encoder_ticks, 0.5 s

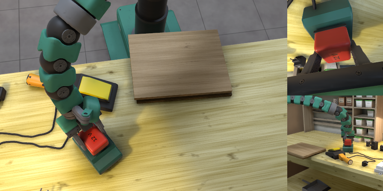R joints 10 32 22 5 38 22 -95, 668 -400 83, 45 22 -87, -42 91 1, 60. Torso joints 411. Camera 952 -366 973, -39 15 -91, 27 96 4
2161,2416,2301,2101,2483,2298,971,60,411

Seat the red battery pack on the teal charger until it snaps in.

2206,2418,2271,2107,2491,2287,962,50,411
